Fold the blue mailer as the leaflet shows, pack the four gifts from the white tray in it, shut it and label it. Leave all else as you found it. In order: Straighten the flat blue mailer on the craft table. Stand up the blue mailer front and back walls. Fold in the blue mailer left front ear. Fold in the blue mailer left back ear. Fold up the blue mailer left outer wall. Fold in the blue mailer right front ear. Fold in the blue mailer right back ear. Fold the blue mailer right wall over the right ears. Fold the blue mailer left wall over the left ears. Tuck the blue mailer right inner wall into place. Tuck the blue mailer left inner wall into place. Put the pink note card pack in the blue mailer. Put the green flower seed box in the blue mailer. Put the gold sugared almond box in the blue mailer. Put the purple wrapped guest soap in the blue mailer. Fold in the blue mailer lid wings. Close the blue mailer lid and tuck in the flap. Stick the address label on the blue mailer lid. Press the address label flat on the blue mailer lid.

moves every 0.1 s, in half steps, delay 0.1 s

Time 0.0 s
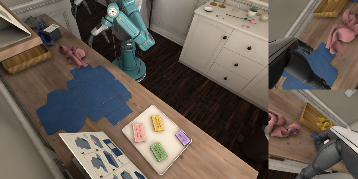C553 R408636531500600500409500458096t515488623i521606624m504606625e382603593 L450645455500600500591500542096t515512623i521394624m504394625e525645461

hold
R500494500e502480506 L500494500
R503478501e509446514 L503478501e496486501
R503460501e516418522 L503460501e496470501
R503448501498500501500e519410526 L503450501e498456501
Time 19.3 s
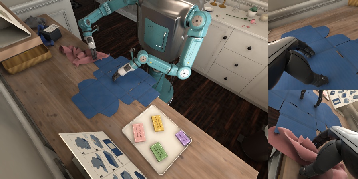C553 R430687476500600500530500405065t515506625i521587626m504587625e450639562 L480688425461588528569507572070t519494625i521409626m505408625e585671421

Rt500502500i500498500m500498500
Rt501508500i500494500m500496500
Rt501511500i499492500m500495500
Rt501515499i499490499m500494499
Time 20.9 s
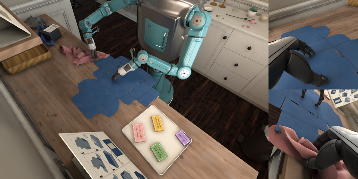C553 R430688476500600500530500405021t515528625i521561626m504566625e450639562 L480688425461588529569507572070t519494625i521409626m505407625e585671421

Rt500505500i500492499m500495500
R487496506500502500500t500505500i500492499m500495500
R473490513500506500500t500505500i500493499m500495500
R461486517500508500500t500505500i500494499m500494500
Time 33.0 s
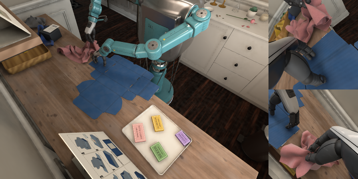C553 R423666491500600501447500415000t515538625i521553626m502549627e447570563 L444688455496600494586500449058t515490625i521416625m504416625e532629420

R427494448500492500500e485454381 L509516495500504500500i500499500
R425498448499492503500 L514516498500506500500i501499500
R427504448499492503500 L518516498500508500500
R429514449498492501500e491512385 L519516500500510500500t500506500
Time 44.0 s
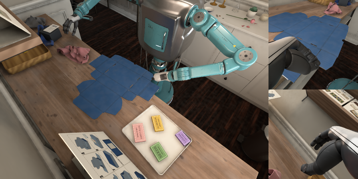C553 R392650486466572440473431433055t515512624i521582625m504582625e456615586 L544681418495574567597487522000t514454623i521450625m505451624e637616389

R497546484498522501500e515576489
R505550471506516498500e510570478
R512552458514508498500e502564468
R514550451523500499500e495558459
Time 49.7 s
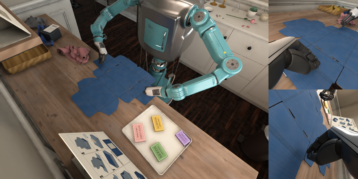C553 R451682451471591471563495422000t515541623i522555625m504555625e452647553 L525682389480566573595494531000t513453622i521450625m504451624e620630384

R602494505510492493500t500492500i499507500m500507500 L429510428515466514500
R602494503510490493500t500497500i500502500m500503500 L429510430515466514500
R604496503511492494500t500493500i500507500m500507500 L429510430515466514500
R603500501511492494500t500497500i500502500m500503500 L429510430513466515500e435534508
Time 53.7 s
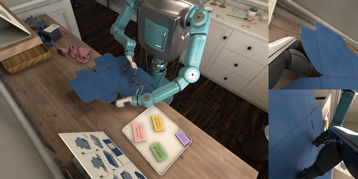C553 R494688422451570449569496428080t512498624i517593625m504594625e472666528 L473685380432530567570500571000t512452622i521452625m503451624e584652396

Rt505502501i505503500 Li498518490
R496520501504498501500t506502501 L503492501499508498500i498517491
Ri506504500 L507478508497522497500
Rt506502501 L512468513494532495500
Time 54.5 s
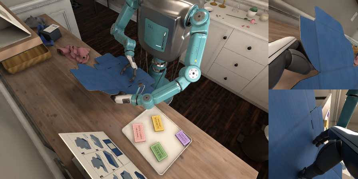C553 R494688422450570449569496428080t514499625i519593625m504594625e472666528 L478677385454535582587501549000t512451621i521453624m503450624e582645390

Ri508504500 L521480525486532494500
Ri509504500 L523484526483532493500
Rt507502500 L524490530483532493500i497519490
Rt506501501 L525492532482532495500
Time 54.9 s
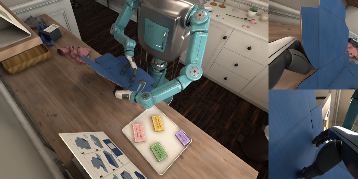C553 R493688422450570448569496428080t516500624i521594625m504594625e472666528 L484674390476546585596501527000t512451621i521453624m503450624e581639386

L527496533482530495500
Ri506503500 L531504536480526496500
L534512540478522497500
Rt504500500 L538520540478514497500t506480489i497517491m502508496
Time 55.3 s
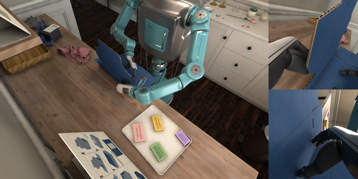C553 R493688422450570448569496428079t517500625i522595626m504594625e472666528 L490674397494558581600501507000t512451621i521454624m503450624e583636384

Rt502499500i503502500 L541530542476506497500t505484492i498514493m502506497
Rt499503500i500498500m500498500 L532526534481500500500t505489495i498511495m502504498
Rt499507500i499495500m500497500 L516516518t504494498i499508497m501503499
Rt500509501i500494501m500497500 L491500492506500500500t504498500i500505498m501502499e489498499
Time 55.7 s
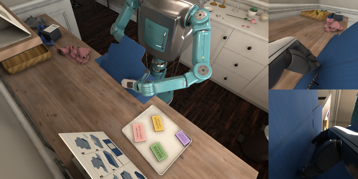C553 R494689422451570448570496428079t515500625i520594626m504593625e472666528 L497679404498570572600500503000t512452622i521453624m504449625e592636383

Ri501495500 L468486466521498500500t503500501i499503499m501502500e451500505
R496514501t502503500i502496500m500501500 L453482450530492501500t503500501i499501500
Rt502500500i502498500 L454492448528484504500t503500500i499501499
Rt502498500 L461506456524476503500t503500500i499501499
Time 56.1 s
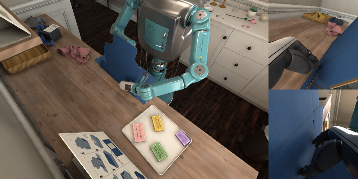C553 R494689422451570448570496429073t513505625i519593625m504592625e472666528 L491676398495558581600500506000t513454623i522451625m504449626e581637385

Rt502497500i502499501m500501500 L469518462520470504500m500502499
Rm500501500 L473526469518468505500t503498500i499503499m500502499
Ri502500500 L476530472516468503500t503497499i500502499
R487506504511502494500t502497500m500501500 L498524461509474501500t504495499m500503499
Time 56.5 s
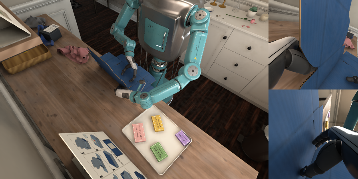C553 R494689422451570448570496429074t513504625i518593626m504593625e472666528 L484679391476546586596500526000t512455623i521452625m504449626e579642389

R472492511522502484500 L536508440497484497500
R464484513528504476500 L564498425486490496500t503497499e553478475
R470486510529504472500t501497499i502499500m500501500 L573492420484494495500t503499500i499500500m500502499e552470473
R474492504526506471500 L573492433482494497500
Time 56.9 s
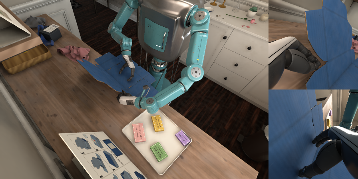C553 R489687425460582460568498427077t514501625i520593625m504594625e464661524 L492681378467549581593500537000t512454623i521453625m504449626e588639385

R473496502526508471500 L570492457482496504500t503498499i499501499
R475496502526508471500 L569492486481496512500t504495498i499503498m501503498
R475496502526506471500 L565490513478498522500t504494498i499504498
R475498502526506471500 L564490530477498528500t504492498i500505498m501504498
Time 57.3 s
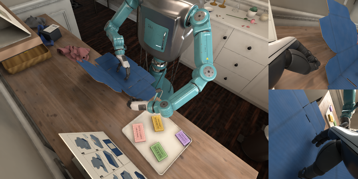C553 R485687426478595479564498423080t515499624i521594625m504594625e460656520 L506679370462558572591510540000t512455623i521453625m504449626e605639385

R475500502526506471500 L562488537478498530500t504489496i500506497m500505497
R482504502520506477500 L565494545478498530500t504491497i500504498m500504498
R492512501511504488500 L565500553478500530500t504499499i500498500m500500499
R498520501 L566506561478500530500t503506501i500492501m500496499e581536569
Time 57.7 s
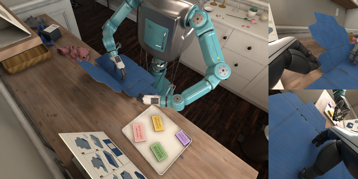C553 R481688427495600495561499421080t515499624i521594625m504594625e459654516 L519677378448560561586536537000t512454623i522454624m503449626e625641393

R500522500 L567508565478498530500t503513502i501487501m500488501e573552590
R499522503 L569510566480498529500t503508502i500493501m500496500e562560608
L569512564480498529500t502510501i500491500m501494500e551554614
Rt501502501 L569514564478500530500t500504500i499496500m501498499
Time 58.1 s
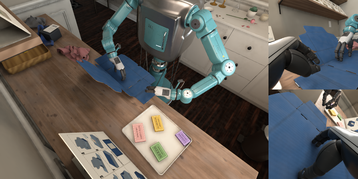C553 R481689427495600495560499420081t514498624i521594625m504594625e459654516 L533678391435557551575559530005t515463624i522443626m503442626e639651414

Ri499501501 L569514564478500530500t500509500i499491500m500492500
Rt501503501 L566516561478498530500t500503500i499496500m500497500
L561520560479498532500t500507500i500493500m500493500
L549542547480500529500t500503500i500497500m500497500
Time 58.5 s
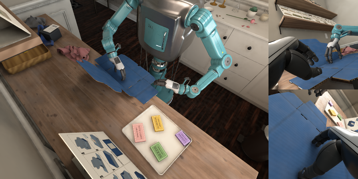C553 R481689427496600495561499421081t514498624i521594626m504594625e459654516 L547680404423549540560578519019t515470624i521436625m504436625e645657436

Rt502503501 L528576529480500529500t500508500i500492500m500492500
L511600515478500530500t500504500i500497500m500497500
L506608511478500530500t500508500i500493500m500493500
L506602511479500528500t500503500i500497500m500497500
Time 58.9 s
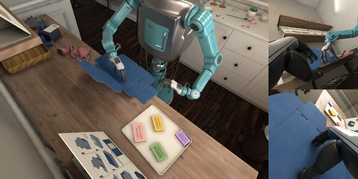C553 R481689427496600495561499421081t514498625i521594626m504594625e459654516 L552696409413537532541591506032t515477624i521430625m504429625e633667442

Rt502503500i500501499 L504588511483500524500t500508500i500492500m500493500
L501578510484500522500t500511500i500489500m500489500
Rt502504500 L499554509490502514500t501516500i500485500m500485500
L495524506t501517500i500483500m500483500
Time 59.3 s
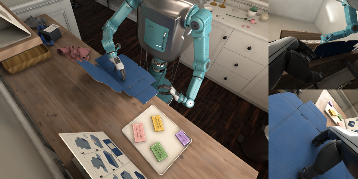C553 R481689427495600495561499421081t515498624i521594625m504594625e459654516 L554712411407525527524597494053t515487624i521419626m504419625e616673434

Rt502504501i500501500 Lt500516500i500485500m500484500
Rt503505501 Li500490500m500490500
L497502499
L497502499500500500500
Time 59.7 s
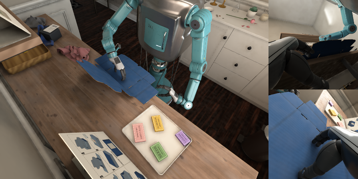C553 R481689427495600495561499421081t515498624i521594625m504595625e459654516 L553714411407524528523597493088t515505625i521401626m504401625e616673434

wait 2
Rm499500501
Rt503505501
hold
Rt503506501
Ri499500501 L497502499
hold
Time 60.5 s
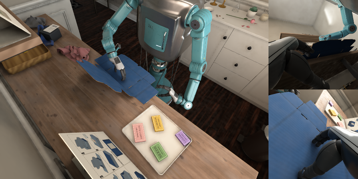C553 R481689427495600495561499421081t515498624i521595625m504594625e459654516 L553714411407524528523597493089t515506624i521401626m504401625e615673434

hold
Rt503506501
L492500507
Ri500500499 L470500531
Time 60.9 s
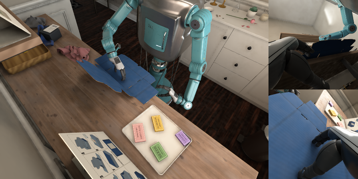C553 R481689427495600495561499421081t515499624i521595626m504594626e459654516 L553714412407524528523597493089t515506624i521401626m504401625e615673434

Rt503507501 L448500554500502500500e502506539
Rm499500500 L437502566500504500500
L437502566
L437500566500502500500
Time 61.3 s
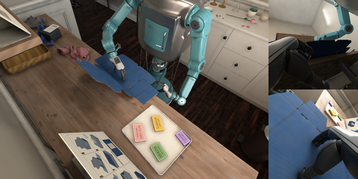C553 R481689427495600495561499421081t515499624i521595625m504595625e459654516 L541714425408524530523597492089t515506624i521401626m504401625e614674443

Ri500499500 L437500564
L437502564502502499500
L437502566502504499500
Rt503508501 L437500566e476504531
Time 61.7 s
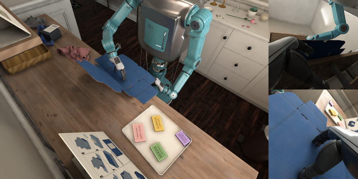C553 R481689427495600495561499421081t515499624i521595625m504595625e459654516 L528714439408524531523597493089t515506624i521401626m504401625e609676452

Rm499499501 L445492559499502498500
Ri501499501 L474470536498504492500
L502452514493504485500
L517444501491506478500e585478511
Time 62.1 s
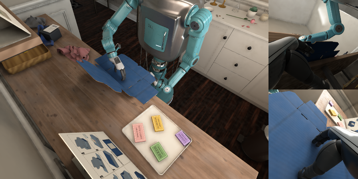C553 R481689427495600495561499421081t515499624i521595626m504595625e459654516 L521709447410530533528595490089t515506624i521401626m504402626e613675459

L516442497489508472500e587474491
Ri500499500 L510442491488508468500m501497499e578474475
L502442487486508469500m501496499
Rt503508500 L496446482486508469500m500495499
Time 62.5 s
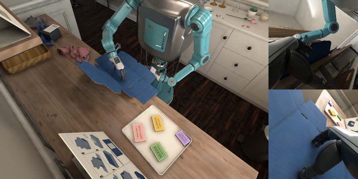C553 R481688427495600495561499421081t515499624i522595626m503594626e459654516 L524699446422552534548585479088t515506624i521401626m505403626e629669454

L491450480486508469500m500495499
Rm501500500 L486456477484508469500m499495499
Rt503508501 L483460474484508469500
Ri500498500 L483462474486508469500m498496499
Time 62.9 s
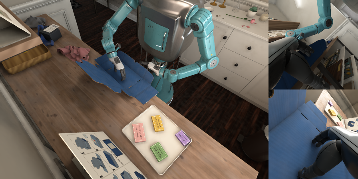C553 R481689427495600495561499420081t515499624i521595625m503595625e459654516 L523690442438572531564569466089t515506624i521401626m505401625e634665436

Rm501499500 L484464476486508469500
Rt502509501m502499500 L482464476486508469500
Ri499498500 L479466473484506469500
L473474467483508468500m497496500
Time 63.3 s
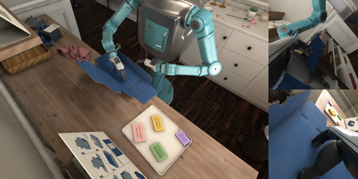C553 R481689427495600495561499420081t515499624i522595625m504594625e459654516 L520683437457587524575549455090t515506624i521401626m505400625e627663420

Ri499497500 L465480463483508468500m497497500
Rt502509502i499497501 L460486460482508470500
L458492459482508470500
L458500461482510470500
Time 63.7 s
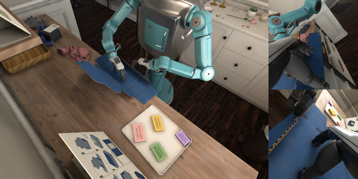C553 R481689427495600495561499420080t515499625i521595625m505594625e459654516 L514680430479597514580525445090t515506624i521401626m505399625e609662407

L459508465480510471500m497499500
Rt503508501i500497500 L468516472484508476500
L476524478486508481500
Ri501497500m499500500 L481534479488508483500m495499501
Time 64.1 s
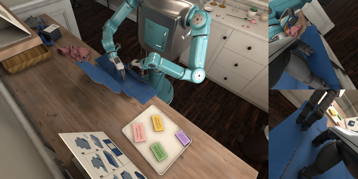C553 R481689427495600495560500420080t514500625i520595625m505594625e459654516 L509680425494600504577507437090t515506624i521401626m507400624e594659401

L483542480489508485500
L489538485491502486500
Ri502497501 L496532489495494491500m493497504
Rt505507501m500500501 L509516495504484499500m492497504
